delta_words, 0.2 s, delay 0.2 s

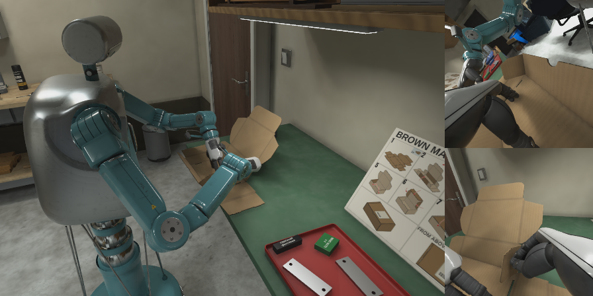R 49 582 947, -29 70 66, 91 0 41, 0, tips 12 46 122, 21 46 124, 4 49 125. L -52 632 1018, 9 100 1, -33 2 94, 96, tips 13 11 123, 21 -105 125, 3 -106 125. Base. Camera 1496, -2 46 89, 100 5 0

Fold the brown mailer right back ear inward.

R left 14 down 6 away 19 tipnear 3 tipright 1 open 1t502507496i501496498m499498499 L left 2 down 9 away 1 tipaway 1 tipleft 1t503500500i500500500m500501500 B500500500
